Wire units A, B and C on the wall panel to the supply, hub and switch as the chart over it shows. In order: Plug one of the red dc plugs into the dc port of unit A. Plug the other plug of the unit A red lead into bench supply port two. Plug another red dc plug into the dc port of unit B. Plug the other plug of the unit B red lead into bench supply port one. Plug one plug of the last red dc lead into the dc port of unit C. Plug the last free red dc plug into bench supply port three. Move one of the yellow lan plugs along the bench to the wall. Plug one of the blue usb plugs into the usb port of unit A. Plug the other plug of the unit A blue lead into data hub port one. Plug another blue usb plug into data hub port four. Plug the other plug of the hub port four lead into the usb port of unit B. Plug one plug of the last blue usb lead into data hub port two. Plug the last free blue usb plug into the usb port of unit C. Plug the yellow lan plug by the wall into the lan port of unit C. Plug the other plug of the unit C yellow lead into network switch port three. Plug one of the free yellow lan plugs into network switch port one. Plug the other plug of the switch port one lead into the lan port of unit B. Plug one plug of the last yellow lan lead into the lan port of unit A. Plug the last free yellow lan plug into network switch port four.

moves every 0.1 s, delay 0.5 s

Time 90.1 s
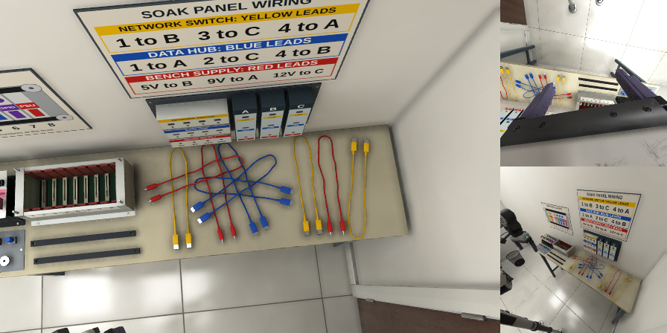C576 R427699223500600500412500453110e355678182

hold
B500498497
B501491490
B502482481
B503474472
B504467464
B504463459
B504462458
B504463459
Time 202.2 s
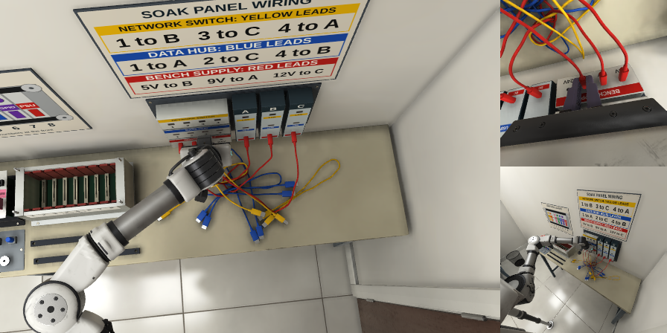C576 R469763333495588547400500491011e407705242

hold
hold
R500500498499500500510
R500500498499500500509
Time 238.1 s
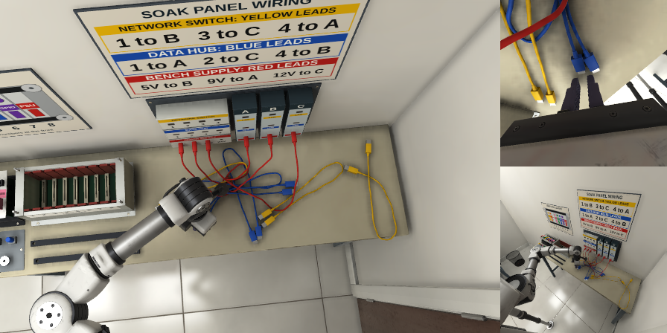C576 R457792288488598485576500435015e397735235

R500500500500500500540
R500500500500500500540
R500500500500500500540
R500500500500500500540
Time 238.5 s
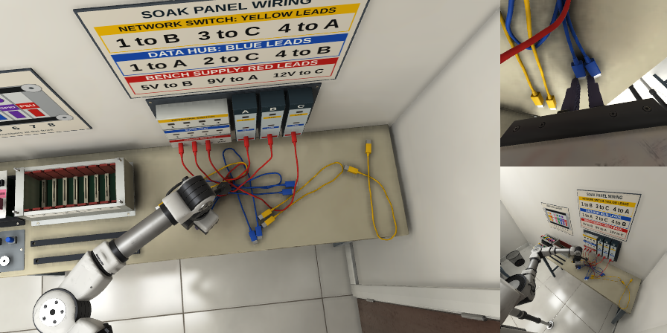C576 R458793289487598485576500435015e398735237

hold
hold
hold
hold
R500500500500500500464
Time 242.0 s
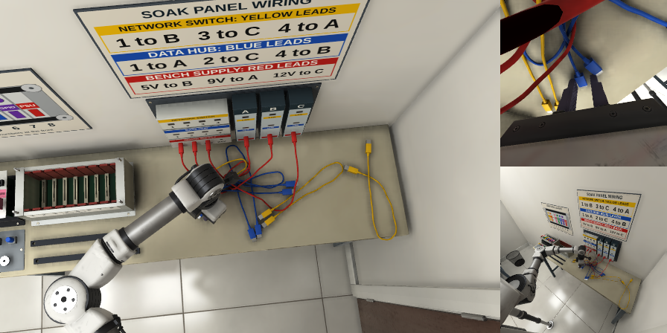C576 R463792295487598485575500434024e404734243

hold
hold
hold
hold
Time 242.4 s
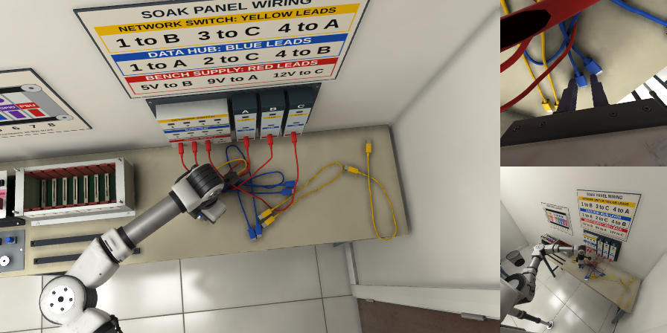C576 R463792295487598485575500434024e403729243

hold
hold
hold
hold
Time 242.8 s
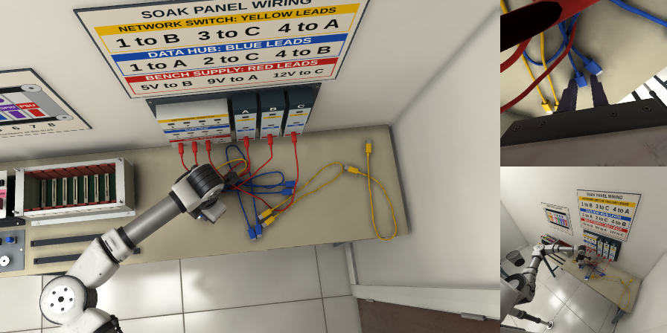C576 R463792295487598485575500434024e403729243

hold
R502502504
R503503507
R502503506
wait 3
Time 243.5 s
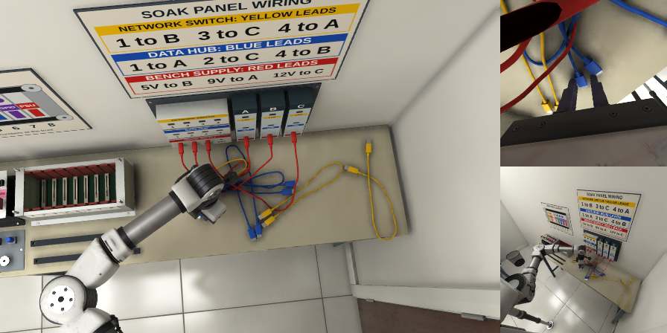C576 R463792295487598485575500434024e403729243

R501500500500500500476
hold
hold
hold
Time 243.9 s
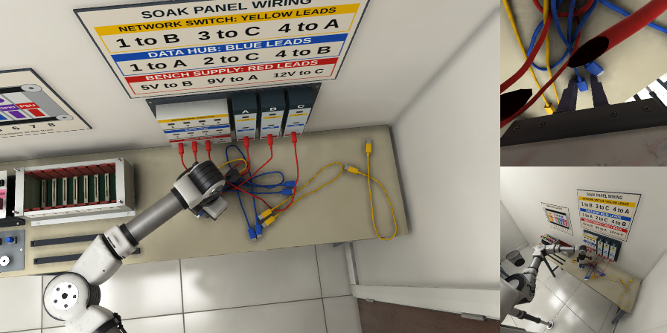C576 R464793297487598485575500434024e405730244

hold
hold
hold
hold
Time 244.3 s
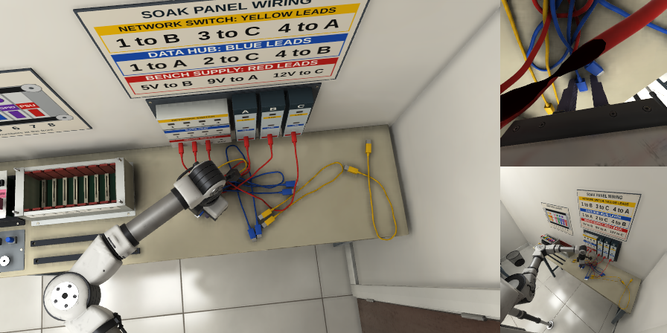C576 R464793297487598485575500434024e405730244

R500495500
R499489499500501500500
R497482492500504500500
R494478482500508500500e490473488
R490480469500513501500e484472480
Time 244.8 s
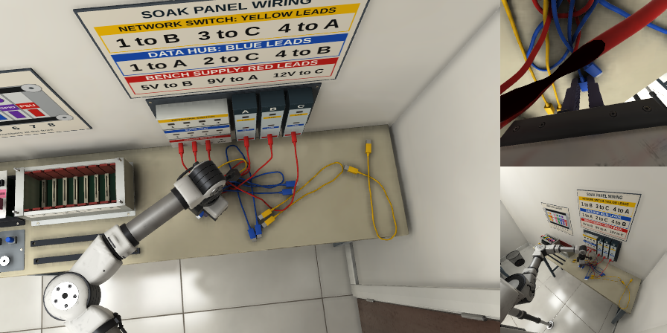C576 R464793297487598485575500434015e405730244

R486483458499518501500e478483472
R482485452498522501500
R479487451498525501500e475479460
R476486453499529502500e479470456
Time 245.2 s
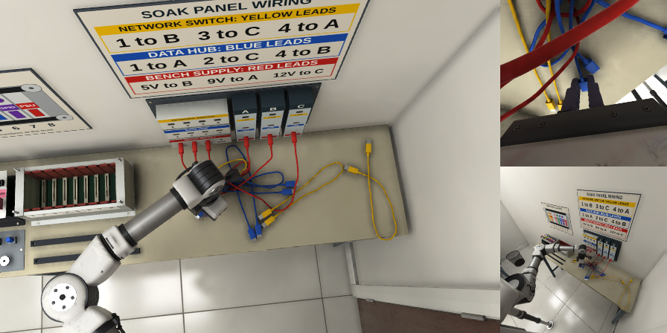C576 R464789296487598485574500432015e404727243

R476485458499531502500e481474454
R481485476498532502500
R490486498499533502500
R505488524499532502500
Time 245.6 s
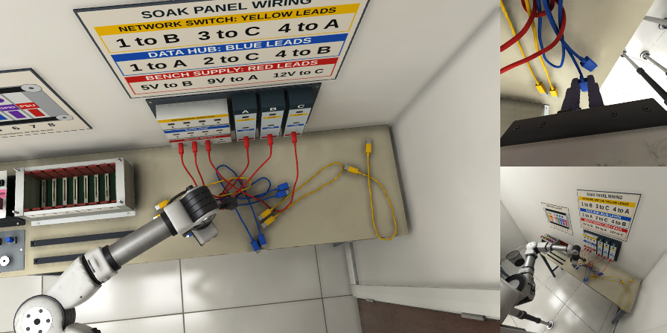C576 R458781281483598489555501417015e395719232

R518488543500530502500
R527485554500528502500
R531482555501528502500
R532478554502529502500
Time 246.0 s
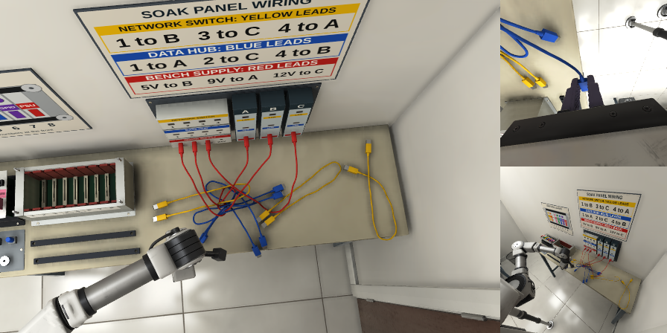C576 R449775264477597497515501401015e388709215

R533475552502530501500
R534472550501530501500
R536472548502531501500
R539472546502534501500
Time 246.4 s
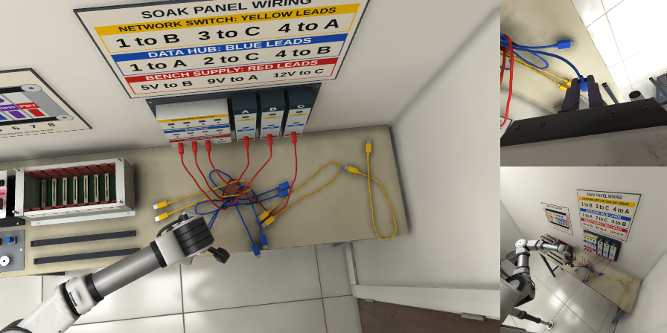C576 R454770279475597507471499404015e393707225

R541472543503536501500
R541476538503535501500e526504523
R539482533503533501500e524511522
R530490528502525500500e519511517
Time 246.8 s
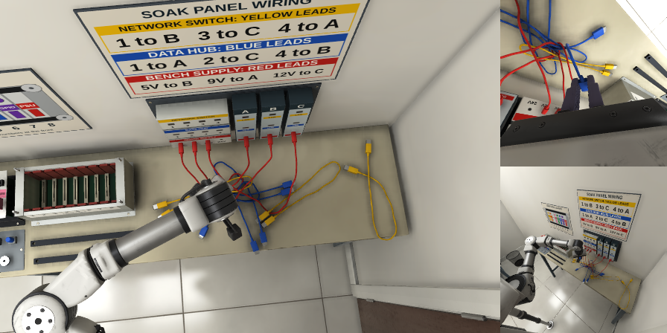C576 R468760301479596518434500425015e405704240

R518495523501516500500
R507498517501508500500
R502499511
R500500506
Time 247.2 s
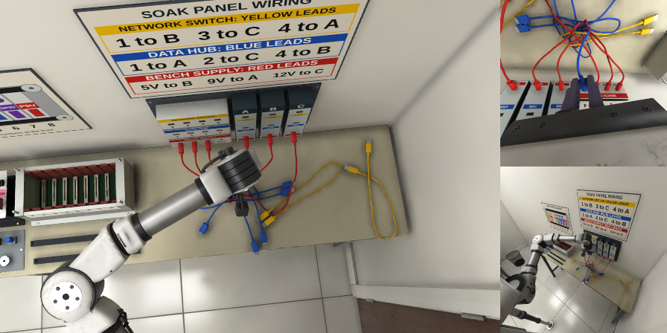C576 R485749318489595529406500465015e417703250

hold
R500500500
hold
hold
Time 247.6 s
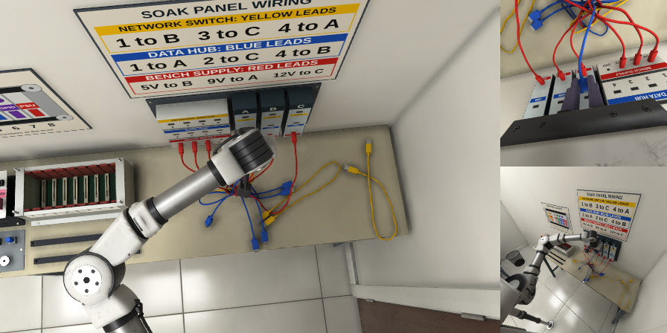C576 R494746328497595533400500491015e423706256

hold
hold
R500500503501500500500
R500501506501500501500
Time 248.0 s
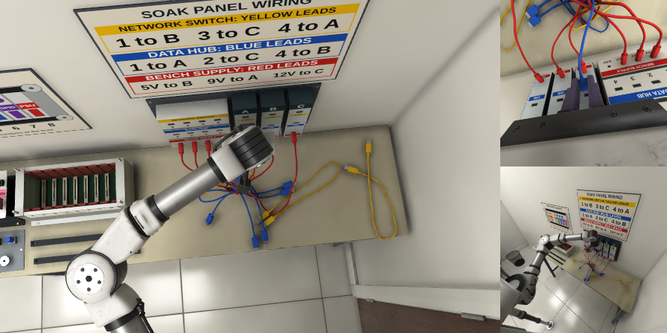C576 R494746330497594533400500491015e424706256

R500501507501500501500
R500500506
R499499506
R499500507
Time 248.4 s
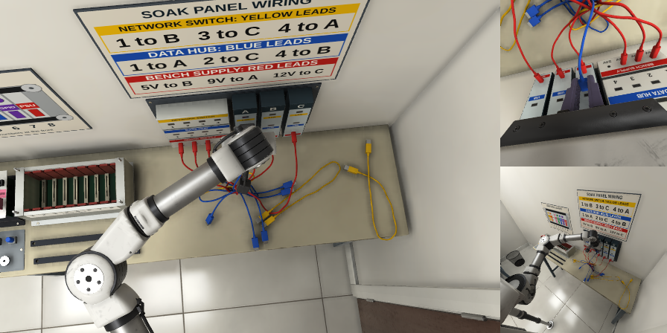C576 R494746330497594533400500491015e424706256

R499500507501500500500
R498501509
R498501511503499500500
R498501513504499500500
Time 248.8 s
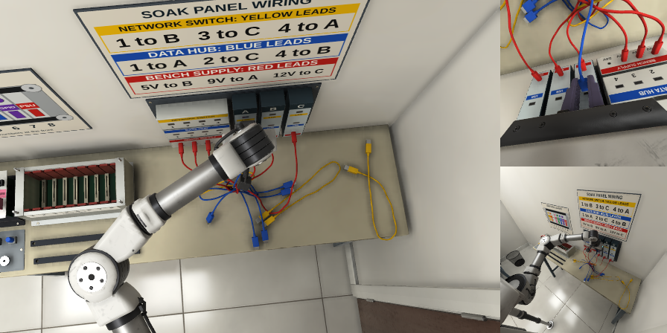C576 R494746332496594534400499491015e425706257

hold
hold
hold
hold
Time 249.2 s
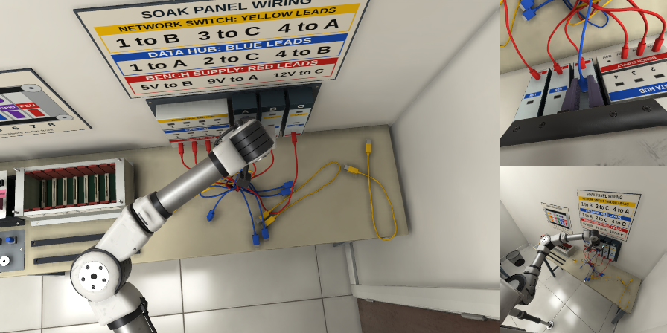C576 R493746334496594534400499492015e426706257

R499501508
R499501509
R498501511503500500500
R498501512504500500500
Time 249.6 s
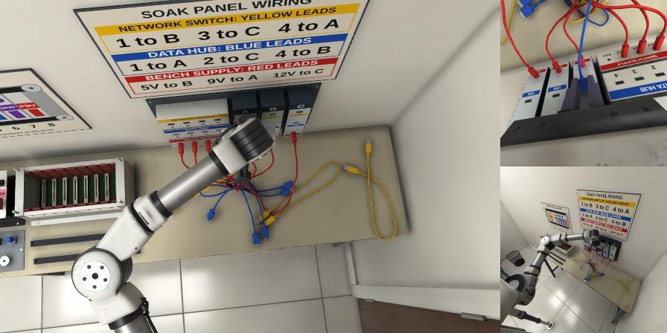C576 R493746335496594535400499491015e427706257

hold
R499501510503500500500
R499501504502500500500
R500500500501500499500
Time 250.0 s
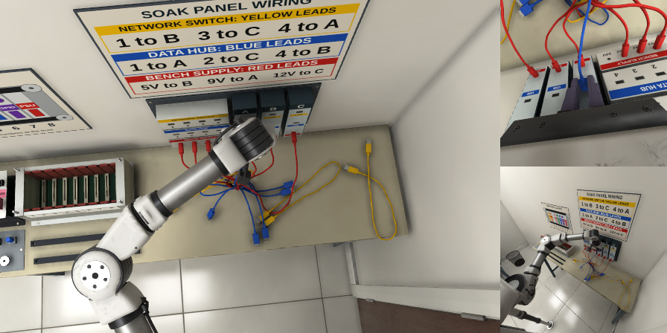C576 R493746335496594535400499491015e427706257

R500500499500500499500
R500500498
hold
hold
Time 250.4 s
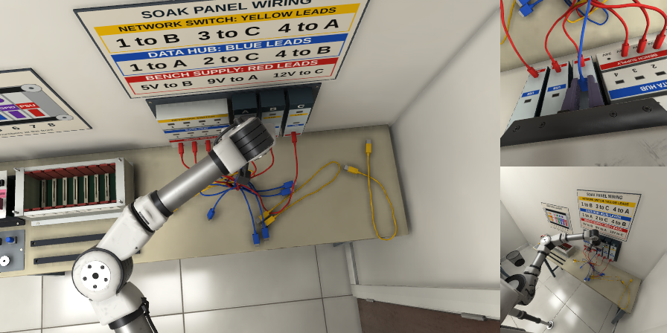C576 R493746335496594535400499491015e427706257

R500500499499500500510
R500500498499500500509
hold
hold
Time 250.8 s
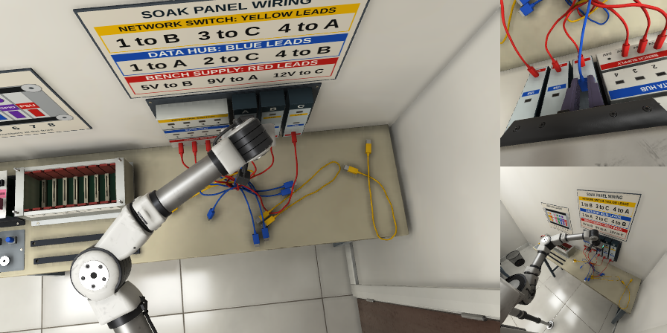C576 R493746335497593535400500491015e426706257

hold
hold
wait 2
R500496498
R500492495
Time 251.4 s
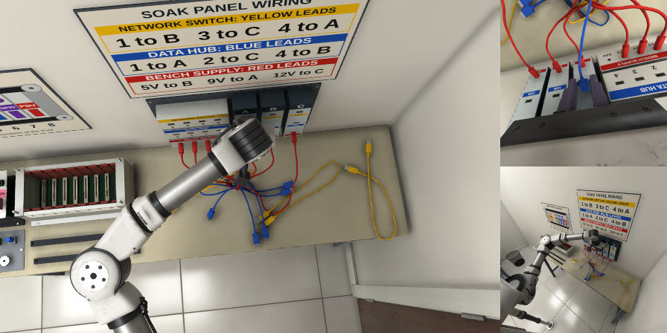C576 R493746334497594535400500491024e426706257

R501485489500498501500
R500481482499496501500
R498486472497489502500
R495497464494481503515
R491511458490471504500
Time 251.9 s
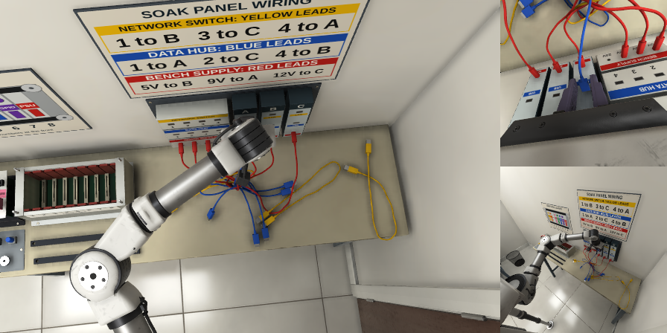C576 R493745334497594535400500491024e426706257

R487521456487463503500
R484527460486457502500
R482529465485455501500e499501500
R482529472484454498500e494504498
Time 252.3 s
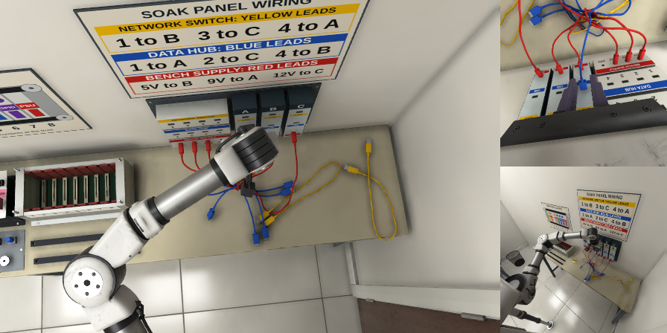C576 R493739325491594532402497480024e425701255

R481528477485454496500e486511495
R481528481486454493500
R481528485488455492500
R480527489489455490500
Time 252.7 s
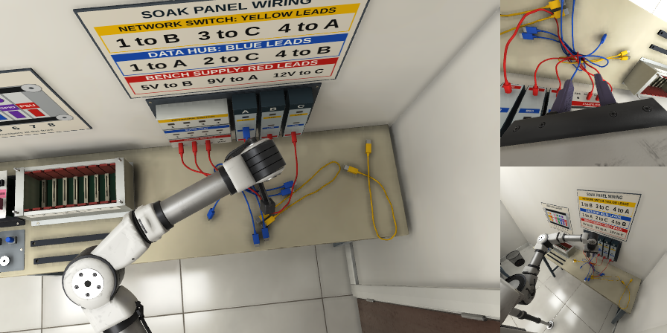C576 R487748308477597505426486434039e425699254

R480527492491454489500
R480527494493454488500
R480526496495455488500
R481525499497456488500
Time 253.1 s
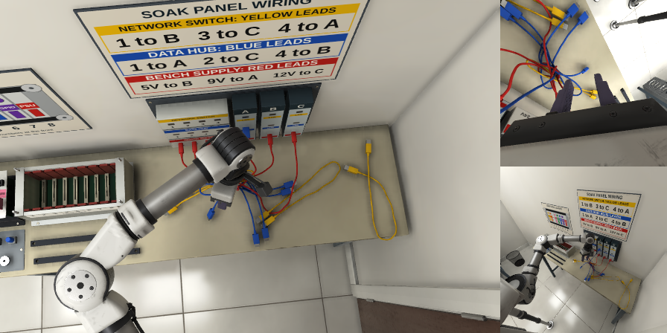C576 R479760299492596473479472406039e420704252

R482523502498459488500
R487517502500469490500
R491511502500480494500
R496506501500490497500
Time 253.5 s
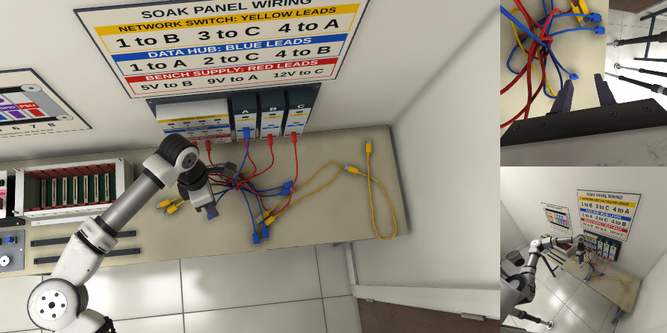C576 R471771296528591468535459416039e404715242

hold
hold
R500499500
R500500500
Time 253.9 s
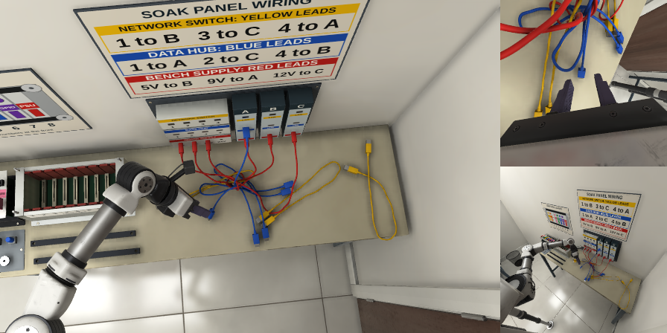C576 R464779296553584487565450443039e390725225

R503504500500501501500
R507509500500501502500
R511512501500501503500e504497511
R512514501499501502500
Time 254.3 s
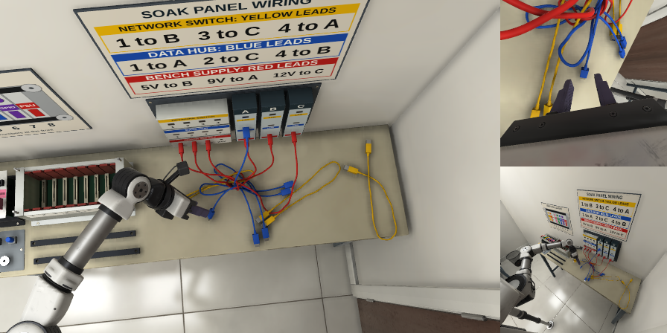C576 R464780296555583490567448447039e389727222

R511514499499501501500
R508513499
R506510499
R505507499
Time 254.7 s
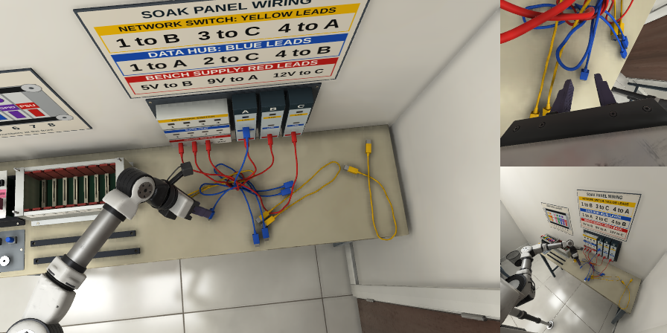C576 R465783296554584489568450446039e389727223

R503504499
hold
hold
R500501500500500500461
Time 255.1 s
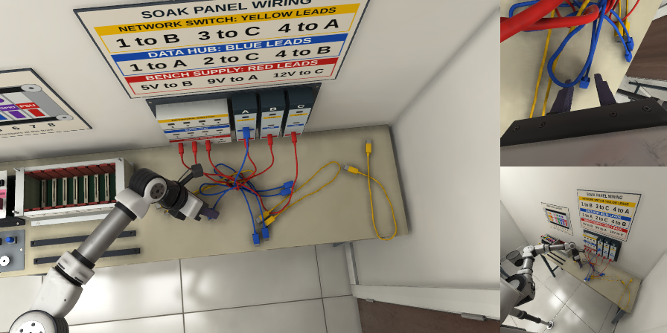C576 R470788296552584488568450446039e391728226

hold
hold
hold
hold
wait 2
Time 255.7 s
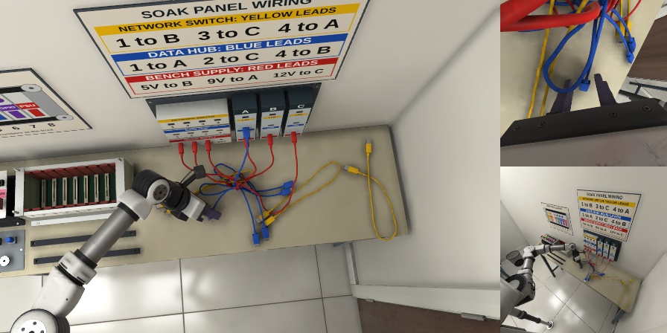C576 R470789296552584488568450446039e391728227

hold
hold
hold
R500497496
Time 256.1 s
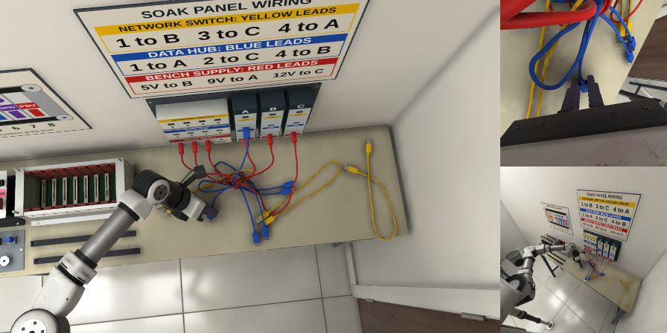C576 R471790296552584488568450446015e391729227

R501493492500501500500
R501488487500503501500
R500485484500507502500
R498486487499516505500
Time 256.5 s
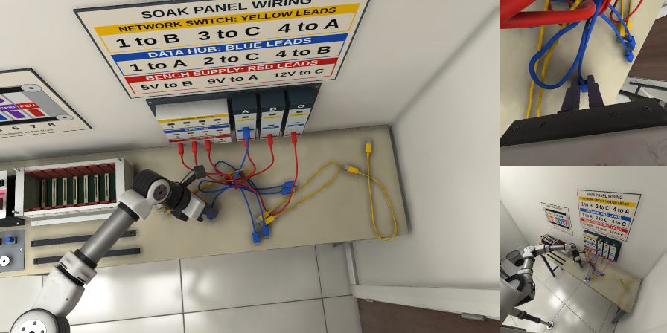C576 R471790296552584488568450446015e391729227

R496488493499525508500
R494487501500533510500
R493485505502538511500
R492482508503540512500
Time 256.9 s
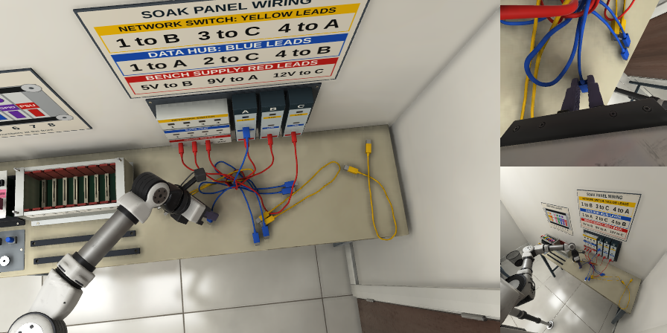C576 R471787293552585487567451445015e390727225

R491480510504539512500
R491477512506539512500
R491474514508540511500
R490472516509540510500
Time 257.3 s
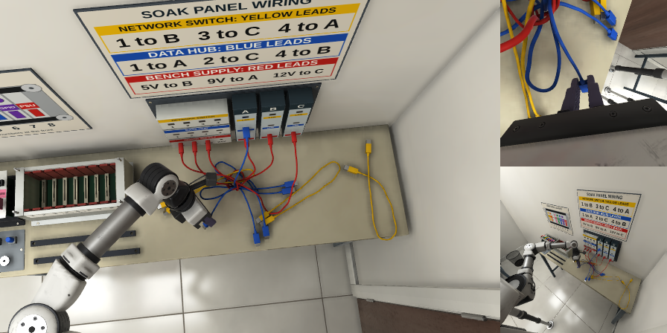C576 R469781290536589473551457425015e395721232

R490471517510539508500
R490471517511539507500
R490471518512540506500
R490473520512540504500
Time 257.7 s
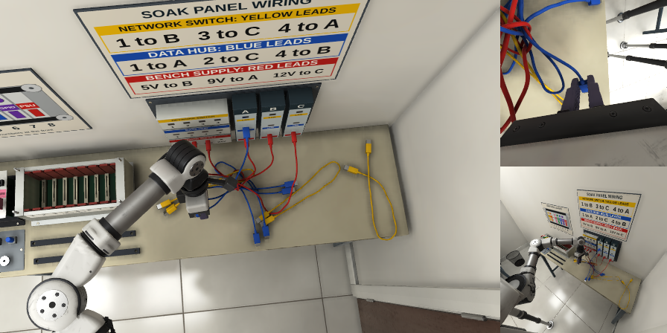C576 R466773294503594467508467406015e406712243

R490475522513539502500
R489478523513539500500
R488481524513539499500
R489486525512536497500
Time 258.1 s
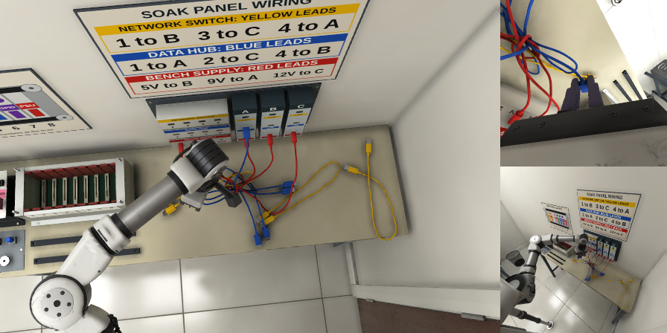C576 R462761301477597488457479412015e410702244

R490491526511531496500
R492496525507522497500
R495498522504514498500
R498499516
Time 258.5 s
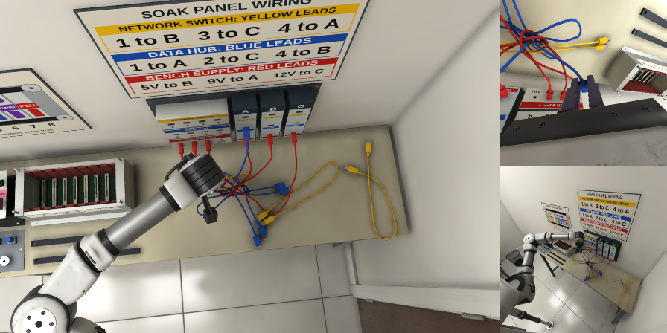C576 R458751310476595520416490446015e405698236

R499500511501502500500
R499500505
hold
hold
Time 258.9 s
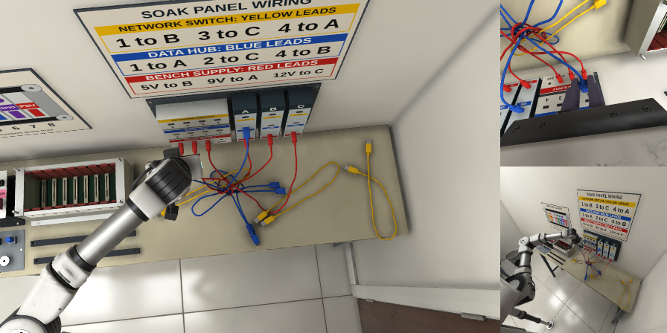C576 R453746320494591540401499486015e397704229

hold
R500501503
R500502506501499500500
R500502507
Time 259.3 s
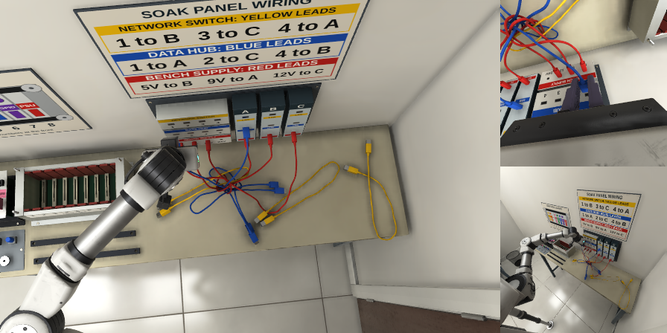C576 R453746325497591542400500492015e397706231

R500501507
R499500507
R499500508
R499500507
